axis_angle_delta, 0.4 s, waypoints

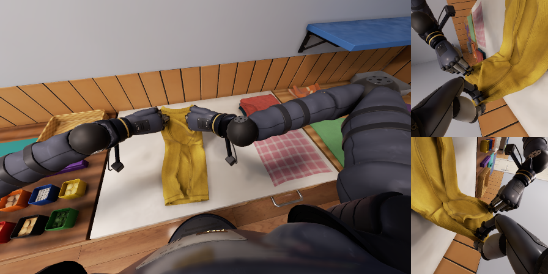R 485 -64 968, 87 -14 -47, 14 99 -3, 1, tips 16 42 122, 23 58 125, 6 58 125, -10 43 56, -22 42 51. L 507 85 968, 87 -12 -48, 13 99 0, 1, tips 17 -42 122, 23 -58 125, 7 -57 125, -10 -43 56, -22 -41 51. Base. Head -11 53. Camera 122 -14 1332, 59 -12 -80, -20 -98 0

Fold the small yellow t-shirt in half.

right position: 1.5 -0.1 0.0; gripper: 0.0; thumb: 0.1 1.4 -0.6; index: -0.2 -1.0 -0.4; middle: 0.0 -0.8 -0.3; ring: 0.0 0.0 0.0; little: 0.0 0.0 0.0
left position: 1.4 0.1 0.0; rotation: 0.39 0.68 0.62 0.2; gripper: 0.0; thumb: 0.1 -1.5 -0.6; index: -0.1 0.9 -0.3; middle: -0.1 0.9 -0.4; ring: 0.0 0.0 0.0; little: 0.1 0.1 0.0
base: -1.2 0.0 0.0
